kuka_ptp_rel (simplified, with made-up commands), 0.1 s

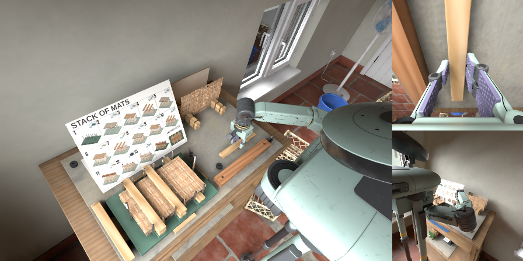R joints 96 104 -77 138 -79 96 -46, 505 -173 40, -1 -19 -98, 100 -1 0, 29. Torso joints 619. Base. Camera 191 493 891, 43 -49 -76, -66 -75 11

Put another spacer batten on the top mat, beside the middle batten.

PTP_REL {A1 -0.27, A2 0.78, A3 1.87, A4 -0.47, A5 1.88, A6 0.75, A7 -0.09}
GRIP(0.0)
